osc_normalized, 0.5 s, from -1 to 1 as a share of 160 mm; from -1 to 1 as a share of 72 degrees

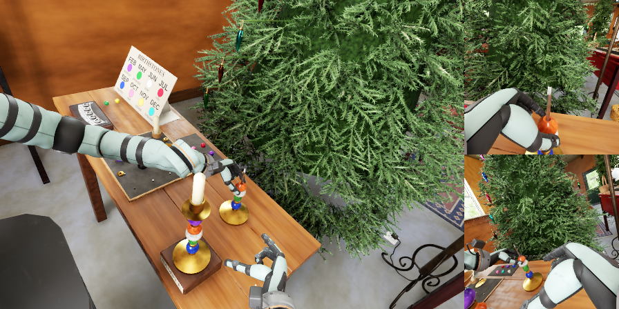R 432 -175 184, 0 93 -37, 100 0 0, 61, tips 13 -11 103, 13 89 104, 5 36 63. L 576 2 126, 35 -62 -70, -87 -50 0, 22, tips 13 -15 105, 13 -63 107, 6 -37 54. Base. Camera 172 -323 662, 56 52 -64, 76 -63 15

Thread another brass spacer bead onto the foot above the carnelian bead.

[0.000, 0.000, 0.000, 0.000, 0.000, 0.000, -0.50, 0.000, 0.000, 0.000, 0.000, 0.000, 0.000, 0.000, 0.000, 0.000, 0.002, 0.002, 0.000, 0.000, 0.000, 0.000, -0.50, -0.001, 0.098, -0.012, -0.001, -0.091, -0.017, -0.006, 0.002, 0.032, 0.000, 0.000, 0.000]
